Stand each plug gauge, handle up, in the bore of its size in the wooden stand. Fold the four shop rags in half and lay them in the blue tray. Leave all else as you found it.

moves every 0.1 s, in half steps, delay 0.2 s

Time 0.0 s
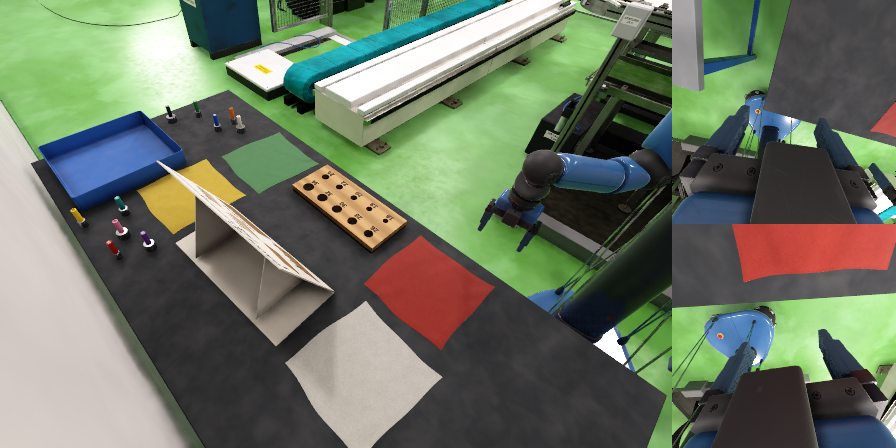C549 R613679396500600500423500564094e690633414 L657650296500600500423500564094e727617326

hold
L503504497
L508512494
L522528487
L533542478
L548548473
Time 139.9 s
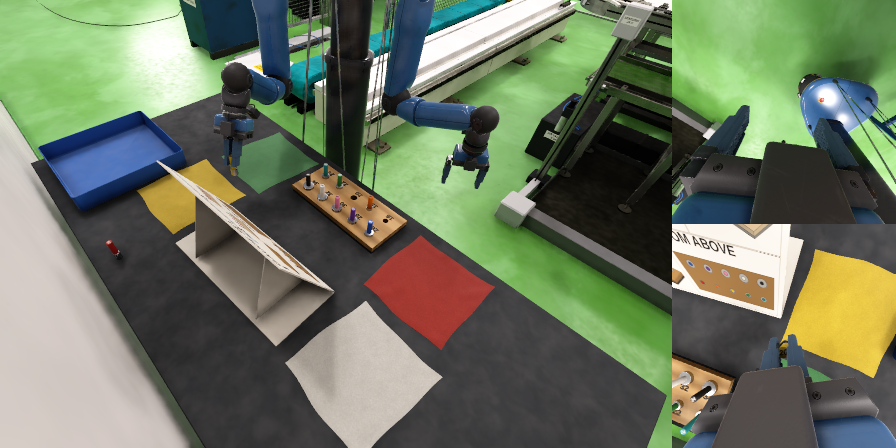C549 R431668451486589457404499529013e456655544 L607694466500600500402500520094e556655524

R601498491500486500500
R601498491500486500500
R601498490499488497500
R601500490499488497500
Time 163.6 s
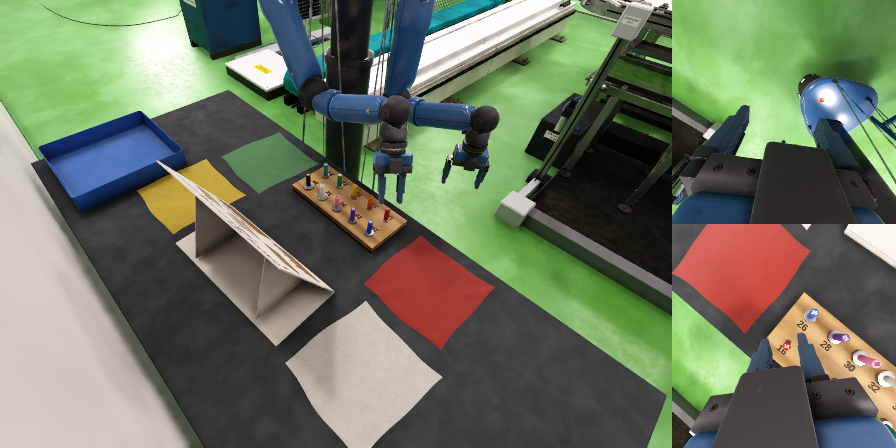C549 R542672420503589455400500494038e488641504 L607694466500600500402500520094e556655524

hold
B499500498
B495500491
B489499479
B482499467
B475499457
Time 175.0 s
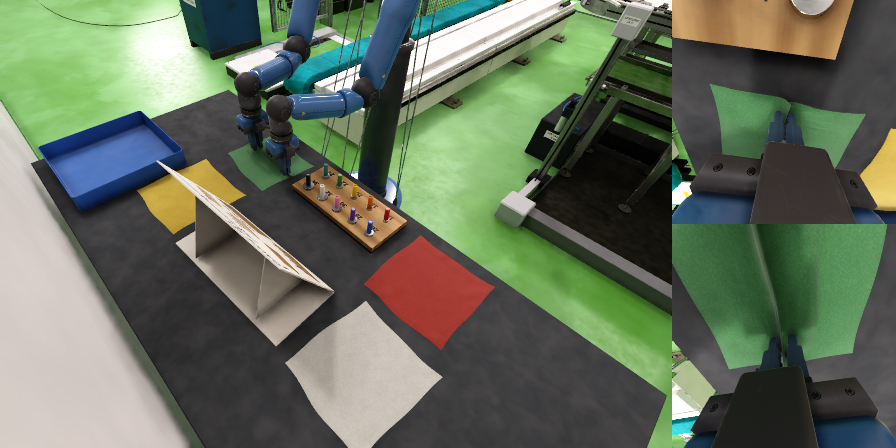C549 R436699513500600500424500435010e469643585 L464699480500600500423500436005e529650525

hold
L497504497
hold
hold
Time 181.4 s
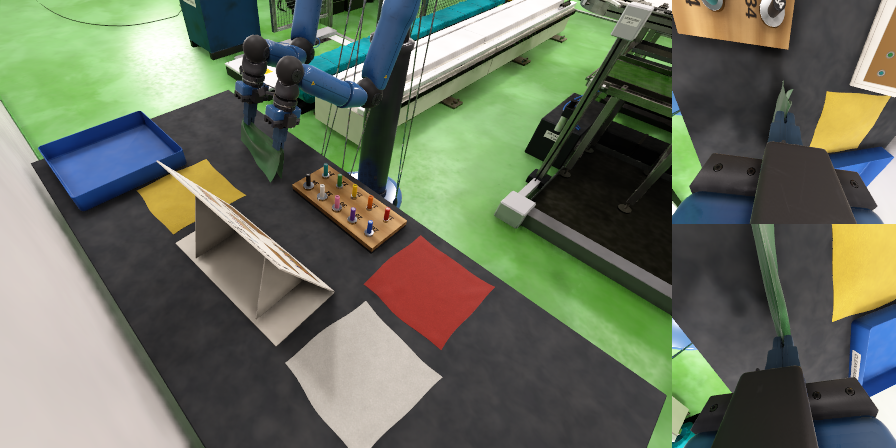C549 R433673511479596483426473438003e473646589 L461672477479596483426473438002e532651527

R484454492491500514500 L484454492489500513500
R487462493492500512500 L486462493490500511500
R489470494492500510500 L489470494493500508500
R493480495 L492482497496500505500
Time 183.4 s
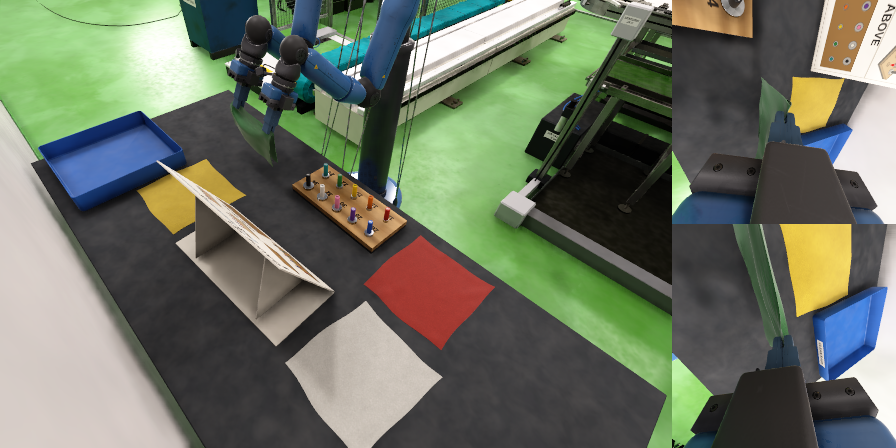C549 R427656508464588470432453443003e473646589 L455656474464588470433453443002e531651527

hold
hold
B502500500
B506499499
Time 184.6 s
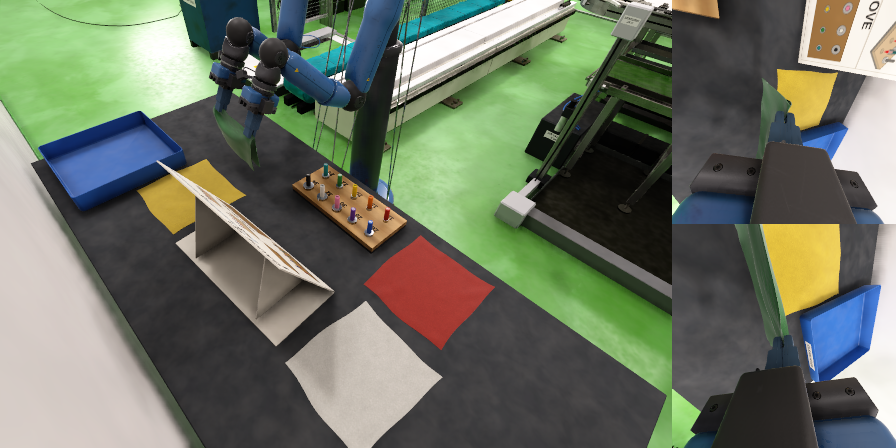C549 R413656502464588470432453443003e461646583 L441656468464588470432453443002e518651521

B535491499
B535492499
B534492499
B532492499
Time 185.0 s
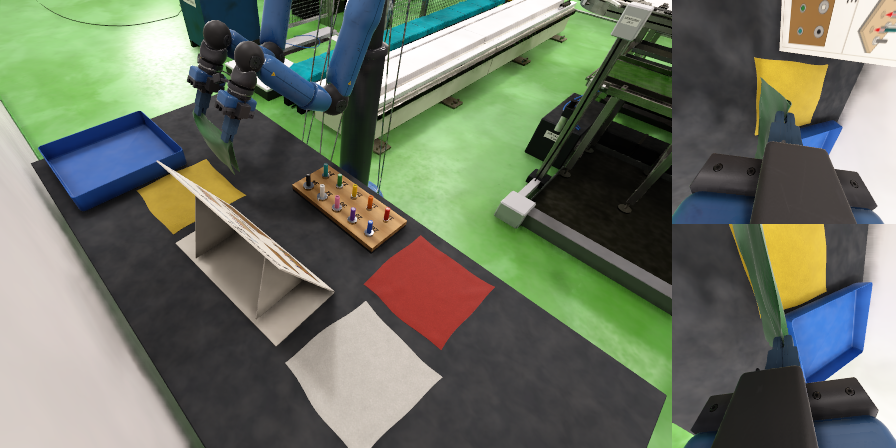C549 R398657495464588470432453444003e446646577 L425656462464588470432453443002e503651515

B529493499
B526494499
B523494499
B519495499
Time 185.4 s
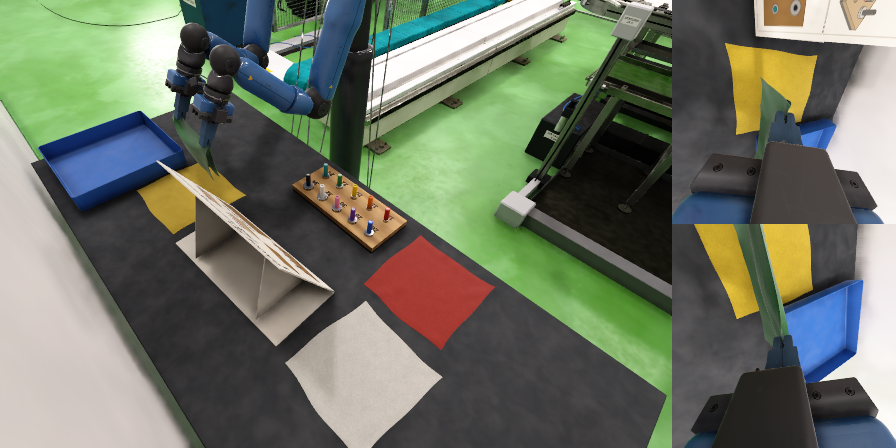C549 R386657490464589471432454444003e433646571 L413656457464588471432453444002e490651509

B514497499
B509498499
B504499500
hold
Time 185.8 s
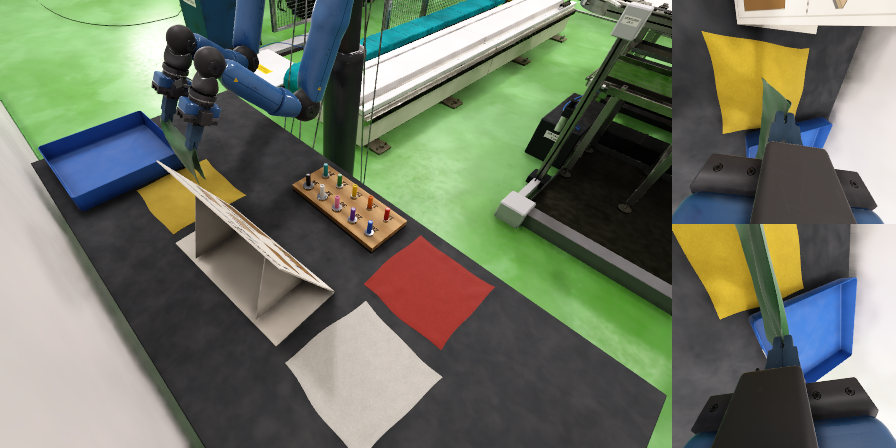C549 R377657487464589471431454444003e425646568 L404656453464588471432453444002e481651505

hold
hold
hold
hold
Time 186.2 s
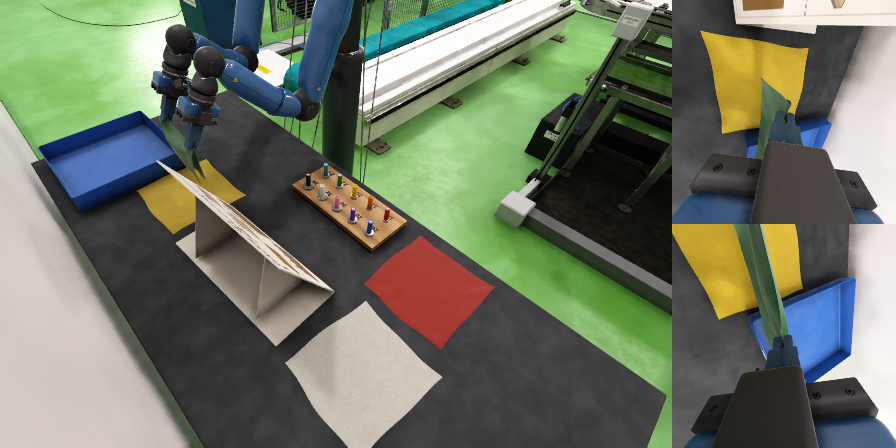C549 R377656487464588471431453444003e424646568 L404656453464588471432453444002e481651505

hold
hold
hold
hold
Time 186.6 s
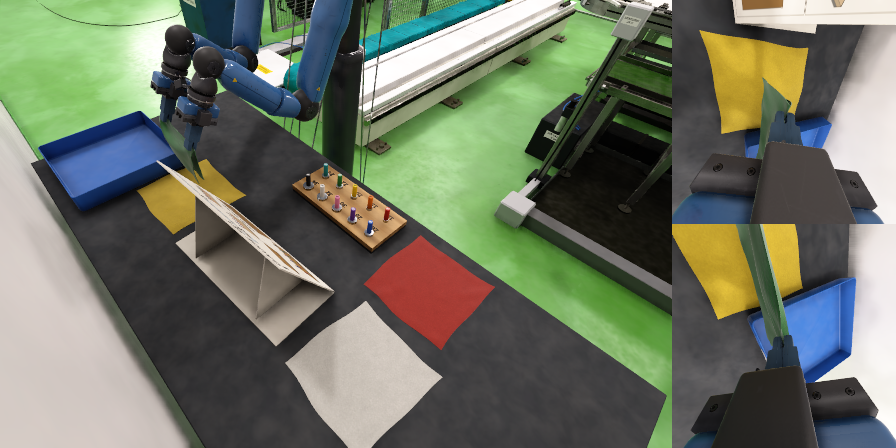C549 R377657487464589471431453444003e424646568 L404656453464588471432453444002e481651505

hold
hold
hold
hold
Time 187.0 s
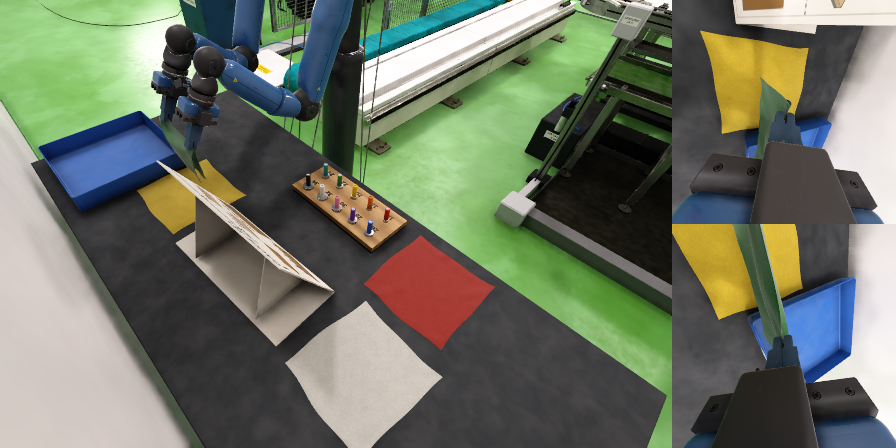C549 R377657487464588471431453444003e424646568 L404656453464588471432453444002e481651505

hold
hold
hold
hold
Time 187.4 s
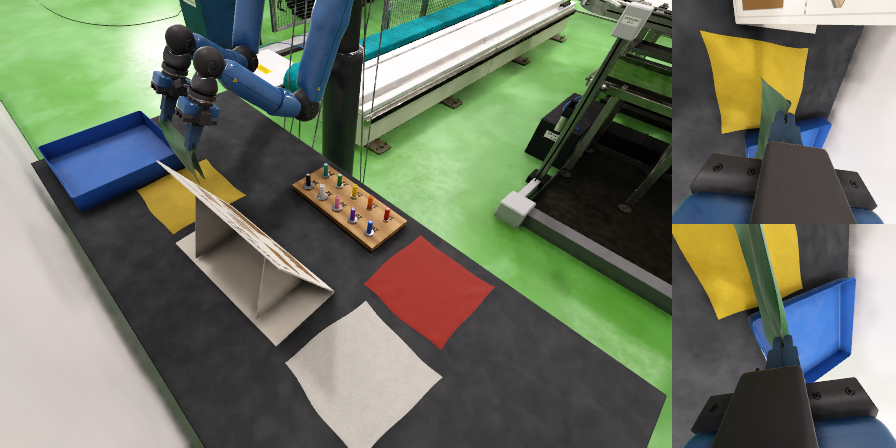C549 R377657487464588471431453444003e424646568 L404656453464588471432453444002e481651505

hold
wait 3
R495500502 L495500502
R485500505 L487500506
R473498510499500502500 L475498510499500502500
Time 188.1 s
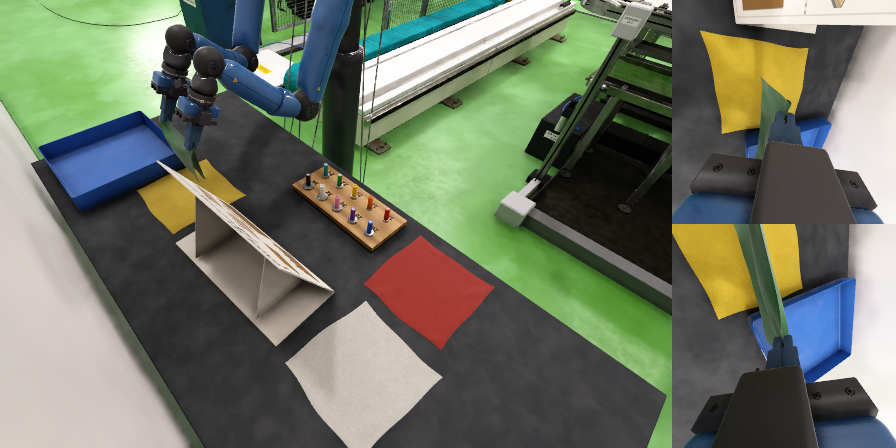C549 R377657487464588471431453444003e424646568 L404656453464588471432453444002e481651505

R461498514497498503500 L462498516497498503500
R448498520 L450498520
R438498525497498503500 L438498525497498503500
R432498524 L434500525
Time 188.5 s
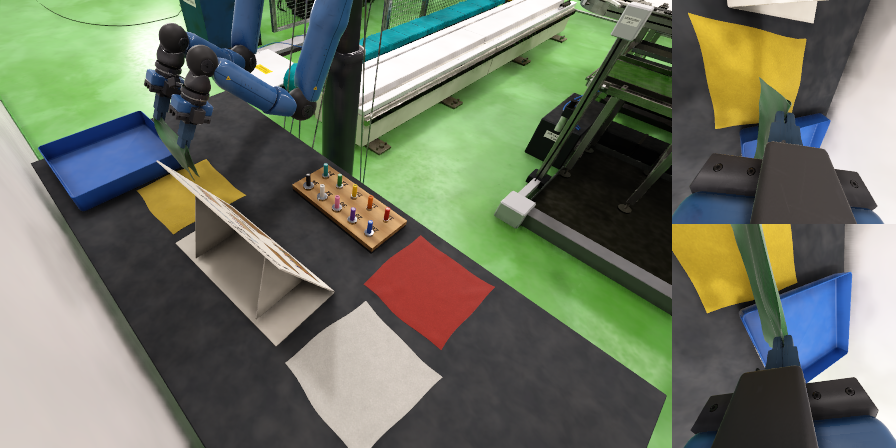C549 R371656489463588470432452444003e422646569 L399656455463588470433452444002e478650505

R430500524499500504500 L433500527497500503500
R430498524498498506500 L435498528496498505500
R432498524496498505500 L436498526
R432498523496498505500 L434498525498500506500
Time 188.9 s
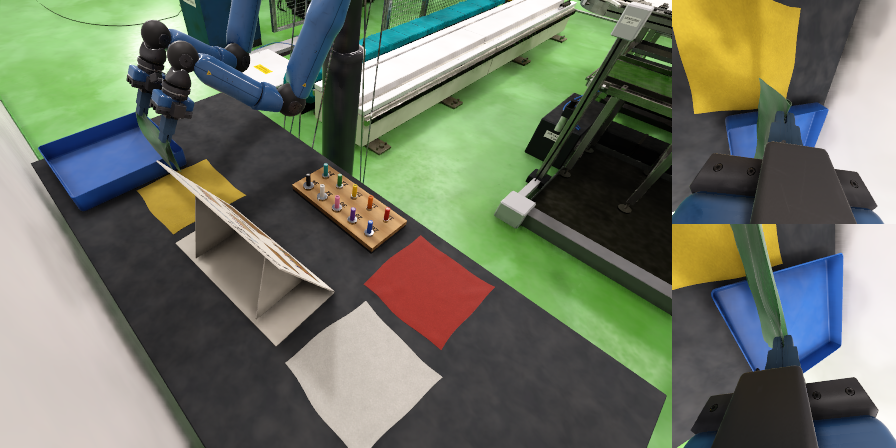C549 R355656494462586468434450444003e417646571 L383656461462586467434450444002e470647505

R431498520 L434498523496498505500
R431500514497498503500 L434500517496498505500
R430500507496498505500 L433502508496500505500
R431502497495498507500 L433502497496498505500
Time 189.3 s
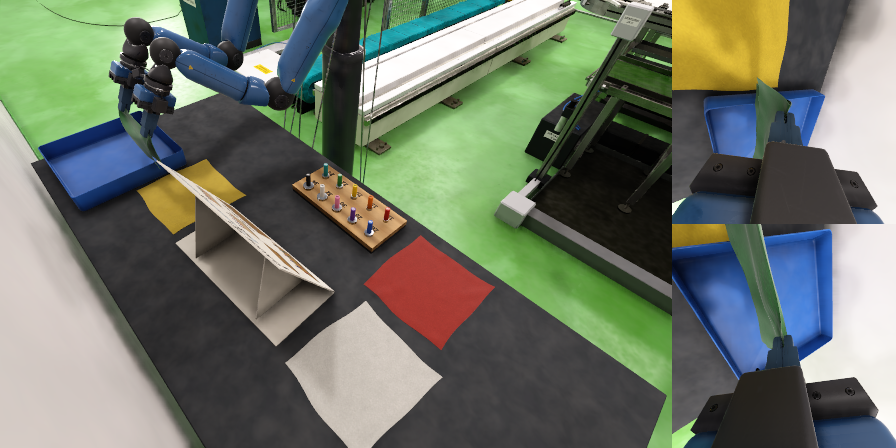C549 R339656499460585465436447444003e411644572 L368656466460584464437446444002e461643507

R430502488495498507500 L431502490496498505500
R430504483496500505500 L433504485496498505500
R431504479494500504500 L433504480495498507500
R432504478494498506500 L433504480495500507500
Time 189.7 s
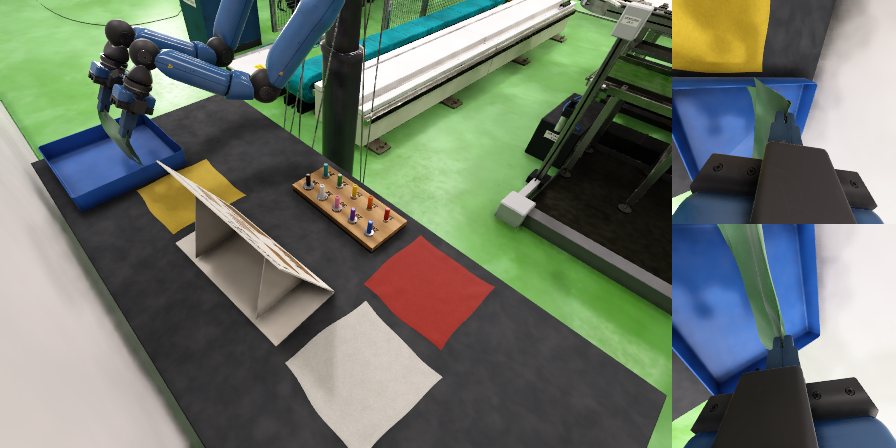C549 R323657498458582462439443445003e403641571 L352657465458582461439443445002e451637506

R431504479495498507500 L435504481496500505500
R435506481495498507500 L437506480495498507500
R440512478494498506500 L442512479495498507500
R451522482 L451524482494500504500
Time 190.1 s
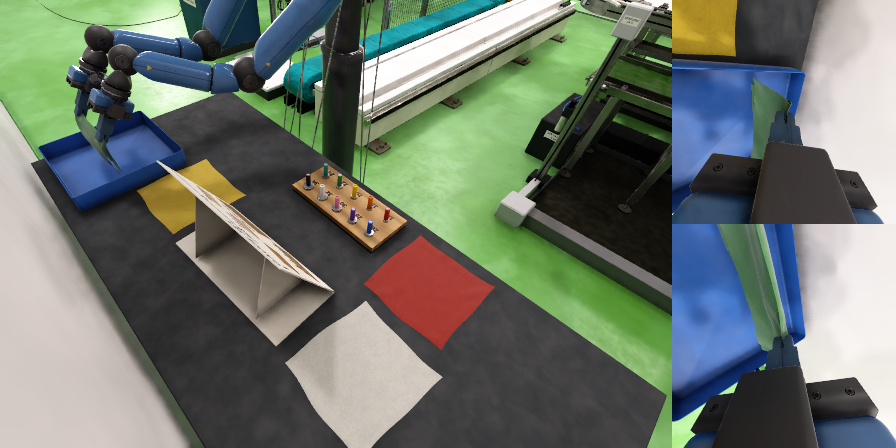C549 R309658493455579459442439446003e394634567 L339658462456580459441439446002e441628504

R463532485496500505500 L461532484494500504500
R475536487495500507500 L477536487496500505500
R486534491496500505500 L488534492498500506500
R494524494 L494526494
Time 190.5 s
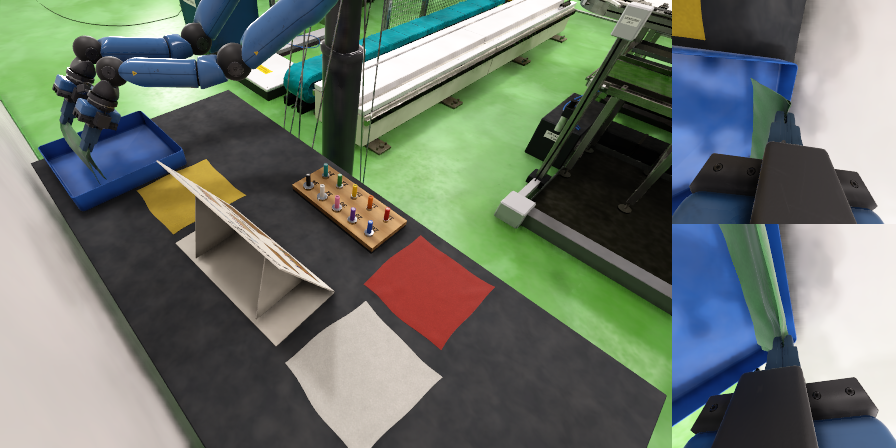C549 R297665489453576456445435448003e388628565 L327664458453576455445435448002e433618503

R499514497 L498514495
R501506498 L501506498
hold
hold
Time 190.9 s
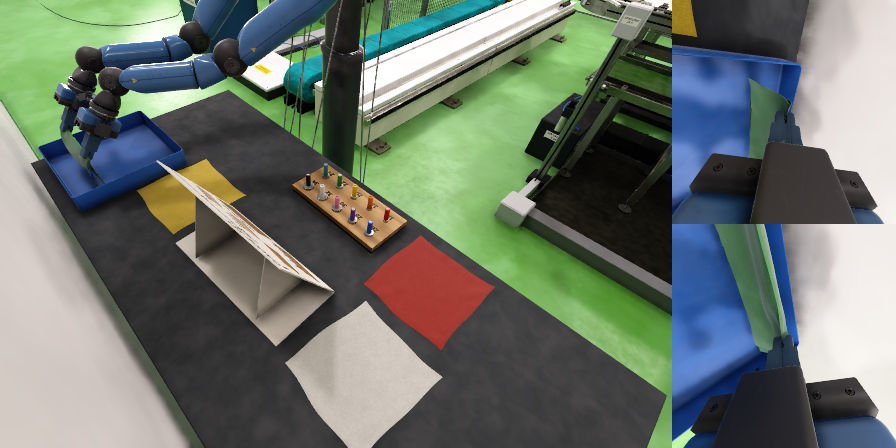C549 R296669488452575455446434449003e387627564 L325669456451575455446433449002e431615502

hold
hold
hold
R502500501
